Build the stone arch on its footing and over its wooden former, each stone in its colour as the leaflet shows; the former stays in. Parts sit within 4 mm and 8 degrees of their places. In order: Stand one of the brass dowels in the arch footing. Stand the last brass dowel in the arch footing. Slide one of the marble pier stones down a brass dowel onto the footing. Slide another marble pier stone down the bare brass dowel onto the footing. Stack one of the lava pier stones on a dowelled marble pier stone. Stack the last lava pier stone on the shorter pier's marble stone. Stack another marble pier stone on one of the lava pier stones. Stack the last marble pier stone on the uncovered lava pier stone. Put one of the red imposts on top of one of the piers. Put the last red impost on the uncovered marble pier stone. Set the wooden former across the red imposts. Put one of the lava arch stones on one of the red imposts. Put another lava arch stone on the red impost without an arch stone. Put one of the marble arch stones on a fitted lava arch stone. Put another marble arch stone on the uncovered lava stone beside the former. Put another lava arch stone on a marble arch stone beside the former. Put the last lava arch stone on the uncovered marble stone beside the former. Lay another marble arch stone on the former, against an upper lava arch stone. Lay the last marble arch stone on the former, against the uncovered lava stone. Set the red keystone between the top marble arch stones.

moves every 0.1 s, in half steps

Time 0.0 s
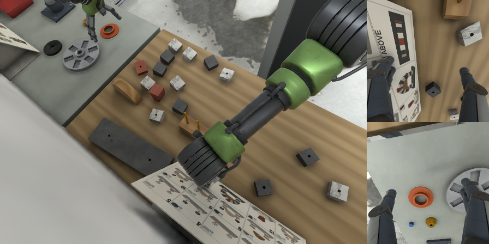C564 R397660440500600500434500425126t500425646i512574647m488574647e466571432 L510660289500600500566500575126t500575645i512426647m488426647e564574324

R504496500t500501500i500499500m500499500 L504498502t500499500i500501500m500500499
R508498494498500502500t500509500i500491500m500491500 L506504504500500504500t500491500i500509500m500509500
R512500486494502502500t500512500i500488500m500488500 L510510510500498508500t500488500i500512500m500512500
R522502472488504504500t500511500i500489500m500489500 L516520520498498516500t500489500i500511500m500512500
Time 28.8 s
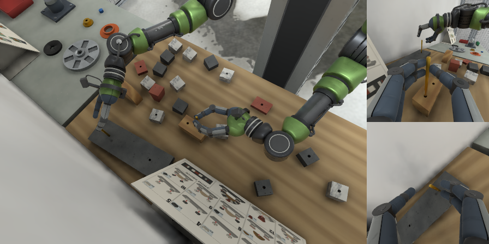C564 R416649323446564445468545584053t500464646i512534647m488534647e513622416 L495651320401509513513500599004t500511646i512489647m488490647e608623352

R540518521464542476500 L428460463500486502500
R542524521464544474500 L395474445500476502500
R540522523466544472500 L371488434500466502500
R540522523468544470500 L363496430500460500500
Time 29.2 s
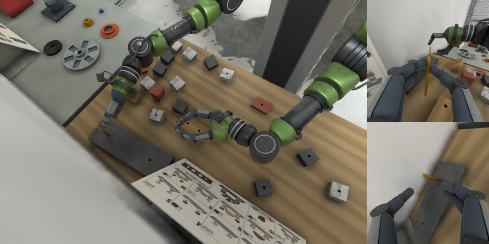C564 R422652326442561446497564577057t500462646i512536647m488536647e523623422 L479646312400508502502500600004t500511646i512490647m488490647e601623345

R540520525468544468500 L365502432500460500500
R542518527466546464500 L377506436500462500500
R544518527467548460500 L403514449500472500500
R544518527467550456500 L434520465500480500500
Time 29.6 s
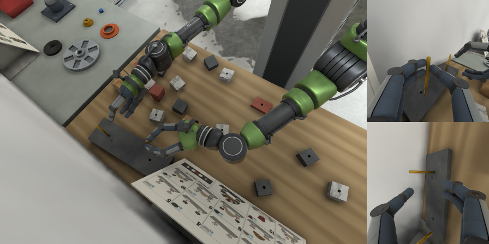C564 R429655331441563449530575559057t500462646i512537647m488536647e529623429 L458647300402508481481500598004t500511646i512490647m488490647e587620338

R544516525467552452500 L464520480500488500500
R544512525467554452500 L482514490
R546514523471556448500 L494506496
R546514523475554446500
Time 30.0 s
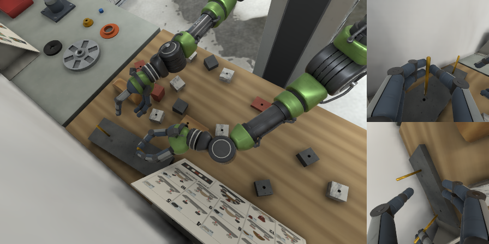C564 R436658335446570454565570530057t500462646i512537647m488536647e531622434 L453650297403508476476500597004t500511646i512489647m488490647e582619335

R548514519477554442500
R548514517481552440500
R548512513483550440500
R546512513487548440500
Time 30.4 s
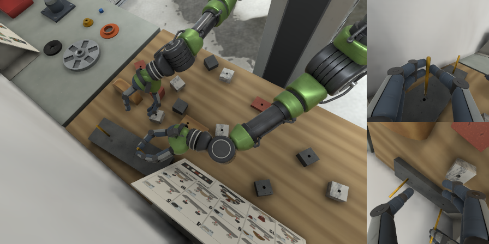C564 R444661338458581460589545498057t500462646i512537647m488536647e530622434 L453650297403508476476500597004t500511646i512489647m488490647e582619335

R544512511489544440500
R542512509491540442500
R536520508493532450500
R528526504493524460500
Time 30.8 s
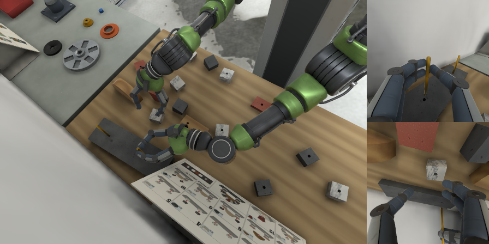C564 R452664340478590462596513474057t500462646i512537647m488536647e527623430 L453650297403508476476500597004t500511646i512489647m488490647e582619335

R518524504496514474500
R512518502498508484500
hold
hold
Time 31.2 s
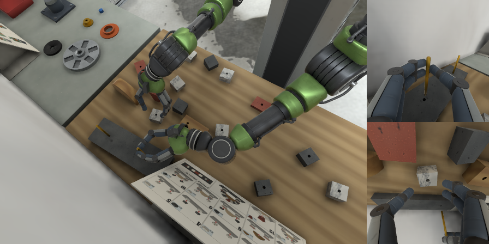C564 R454668340486591461594500467057t500462646i512537647m488536647e526623428 L453650297403508476476500597004t500511646i512489647m488490647e582619335

hold
hold
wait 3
L502510502498500498500
L502520502496500498500
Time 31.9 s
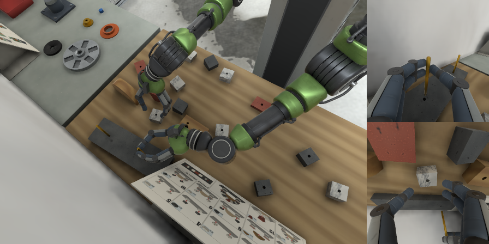C564 R454668340487591461594500467057t500462646i512537647m488536647e526623428 L453651297403508476476500597004t500511646i512489647m488490647e582619335

L502524502
L502520500
L502512500
hold
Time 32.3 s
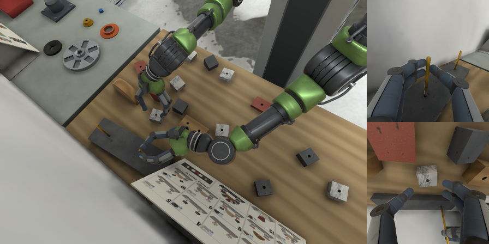C564 R454668340487591461594500467057t500462646i512537647m488536647e526623428 L453654297403508476476502597004t500511646i512489647m488490647e581619335

hold
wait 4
L502500502
L500502502
hold
